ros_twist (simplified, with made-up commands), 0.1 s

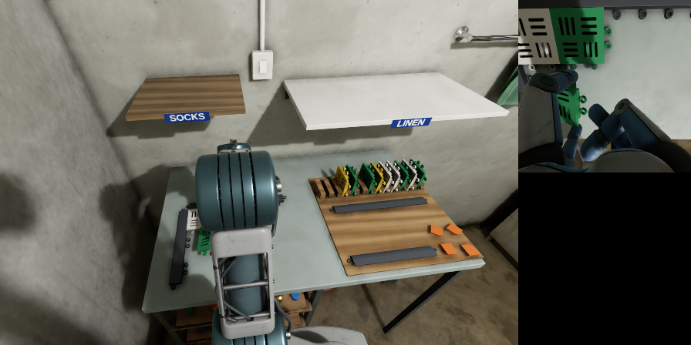R 472 147 897, -2 2 -100, -73 -68 1, 34, tips 0 -70 159, -23 0 96, 0 -16 125, -75 0 160. Base. Camera 22 151 1541, 73 -11 -67, -15 -99 0

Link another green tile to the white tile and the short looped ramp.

twist: {linear: {x: 0.044, y: 0.107, z: -0.083}, angular: {x: 0.17, y: -0.03, z: -0.03}}
gripper: {position: 0.020}
thumb: {thumb_x: 0.000, thumb_y: 0.000, thumb_z: 0.000}
index: {index_x: 0.000, index_y: 0.000, index_z: 0.000}
middle: {middle_x: 0.000, middle_y: 0.000, middle_z: 0.000}
ring: {ring_x: 0.000, ring_y: 0.000, ring_z: 0.000}
cmd_vel: {linear: {x: 0.000, y: 0.000}, angular: {z: 0.00}}
